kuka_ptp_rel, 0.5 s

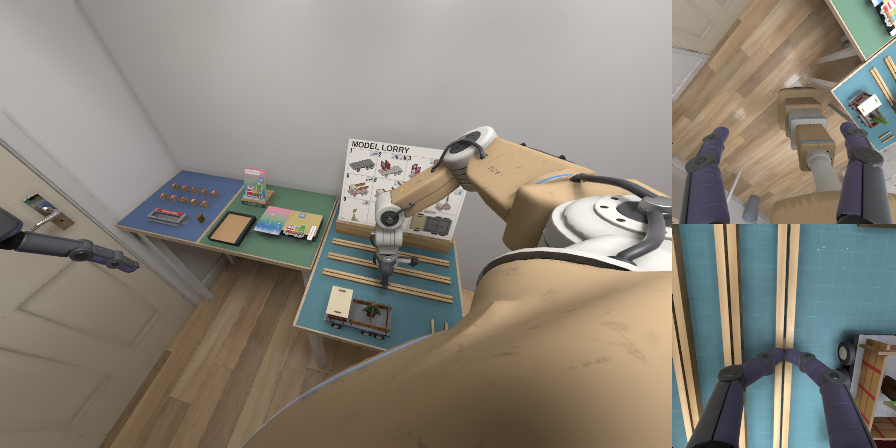R joints 73 47 -124 94 -52 -14 7, 271 -392 887, -11 -9 -99, -64 77 0, 0, tips 0 -8 146, 0 7 146. L joints 131 16 -106 94 -84 39 -105, 376 161 1306, 0 0 -100, 0 -100 0, 126, tips 0 75 146, 0 -74 147. Torso joints 701. Base. Head -36 48. Camera 79 -48 1568, 54 -39 -75, -59 -81 0

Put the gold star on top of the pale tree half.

R: PTP_REL {A1 4.19, A2 2.57, A3 1.15, A4 6.77, A5 -5.00, A6 -0.65, A7 3.45}
R: SET_thumb({thumb_x 0.0, thumb_y 3.2, thumb_z -1.7})
R: SET_index({index_x 0.0, index_y -5.4, index_z -3.0})
